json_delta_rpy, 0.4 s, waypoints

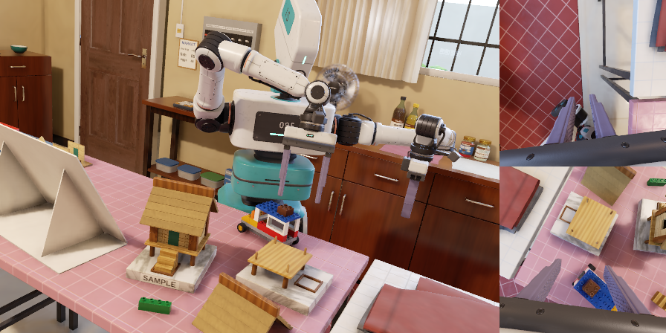R 467 -14 977, 25 -8 -96, -31 -95 0, 83. L 358 351 908, 0 0 -100, 86 -51 0, 27. Base. Camera 1459 -311 1371, -94 15 -31, 12 98 13

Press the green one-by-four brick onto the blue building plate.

{"right": {"position": {"x": -0.1, "y": -0.5, "z": 0.0}, "rotation": {"roll": 0.1, "pitch": -0.1, "yaw": 0.0}}, "left": {"position": {"x": 0.0, "y": -0.2, "z": 0.0}, "rotation": {"roll": 0.1, "pitch": 0.1, "yaw": 0.0}}, "base": {"forward": 0.0, "left": 0.0, "turn_left": 5.5}}
